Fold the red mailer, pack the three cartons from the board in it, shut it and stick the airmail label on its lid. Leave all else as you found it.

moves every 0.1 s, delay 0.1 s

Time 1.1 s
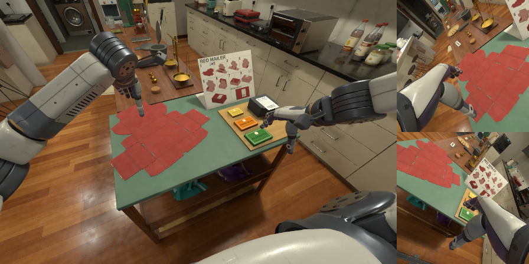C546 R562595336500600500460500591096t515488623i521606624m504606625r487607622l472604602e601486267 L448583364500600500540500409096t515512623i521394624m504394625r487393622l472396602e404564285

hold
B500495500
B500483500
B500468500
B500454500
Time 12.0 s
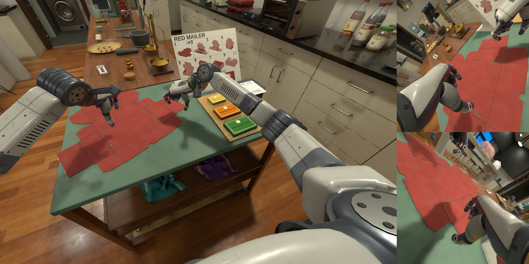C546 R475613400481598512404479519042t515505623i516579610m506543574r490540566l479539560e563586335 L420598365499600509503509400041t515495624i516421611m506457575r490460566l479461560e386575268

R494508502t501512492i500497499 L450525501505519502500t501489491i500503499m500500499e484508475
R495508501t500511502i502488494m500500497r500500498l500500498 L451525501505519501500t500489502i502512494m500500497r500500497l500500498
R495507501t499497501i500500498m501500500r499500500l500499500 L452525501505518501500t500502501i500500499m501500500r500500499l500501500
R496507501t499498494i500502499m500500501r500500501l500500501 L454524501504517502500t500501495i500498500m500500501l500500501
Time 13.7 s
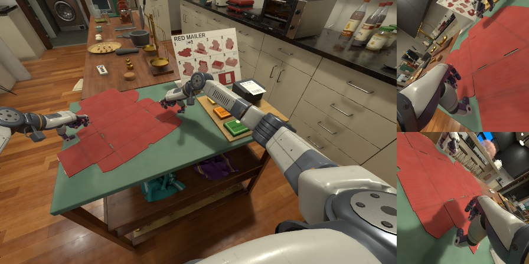C546 R469622402481597512404479519030t516516607i516578607m506543574r490540566l479539560e556589335 L377623367503597522449521416030t516485607i516422607m506457574r490460566l479461560e382583260

R496512500 L505511500
R493505498 L509506499
R496505491500500500500t501500500 L509505500t501500500
R505505484t502500500 L506505499
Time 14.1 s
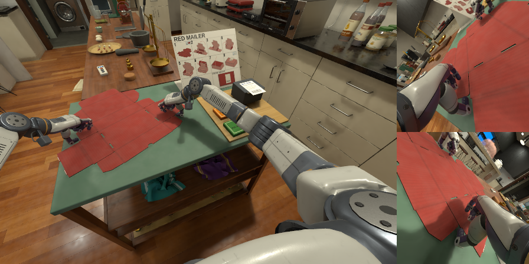C546 R466627402481597513404479519030t514516607i516578607m506543574r490540566l479539560e553591335 L379626368503597523449521417030t515484607i516422607m506457574r490460566l479461560e383585260

R513504477 L507505498
R516504472t503498500 L509505497t503501500
R517504468t503497500e537506489 L510505497t504501500
R518504466t503497500e537505488 L511505497
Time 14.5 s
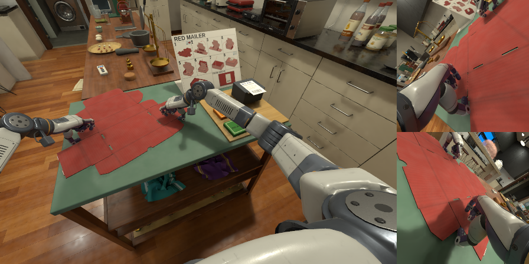C546 R471627393482597513404479519029t514517607i516578607m506543574r490540566l479539560e563594332 L381626366503597522449521416029t513484607i516422607m506457574r490460566l479461560e382586258

R518504463t503497500 L512505496t505501500
R518504462 L513505496e496502492
R517504463t504497500 L513505497
R516504464 L514505497t505502500
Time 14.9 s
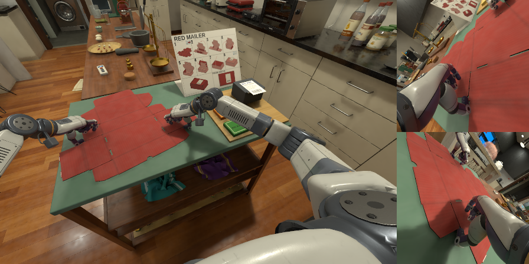C546 R478626378482597513404479519030t515516607i516578607m506543574r490540566l479539560e578595326 L386626365503597522449521417029t515484607i516422607m506457574r490460566l479461560e381586256

R515504466 L513505498
R513505468t503498500 L513505498
R511505473 L511505498t504502500
R509505477 L510505498t503501500
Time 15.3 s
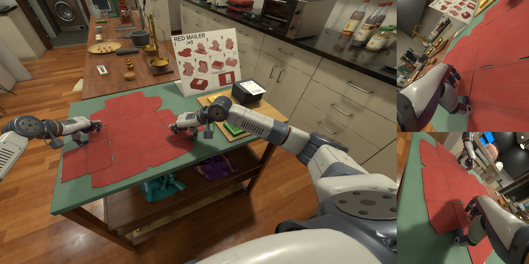C546 R485626365482597513404479519030t516516607i516578607m506543574r490540566l479539560e590595320 L390626364503597522449520417030t516485607i516422607m506457574r490460566l479461560e380587254

R505505486
hold
L502506500
hold
